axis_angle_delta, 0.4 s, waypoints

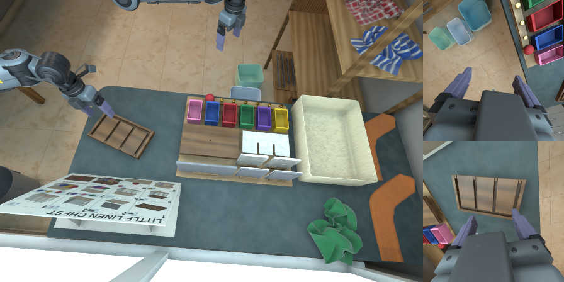R 205 -46 123, 24 5 -97, -83 -50 -23, 80. L 380 478 229, 0 0 -100, 0 -100 0, 94. Base. Camera 731 -95 796, -20 33 -92, 76 65 7

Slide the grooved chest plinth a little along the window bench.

right position: -2.8 -2.0 -5.5; rotation: 0.02 -0.23 -0.97 12.9
left position: 0.0 0.1 0.0; rotation: 0.89 -0.44 0.11 0.1
base: 0.0 0.0 0.0
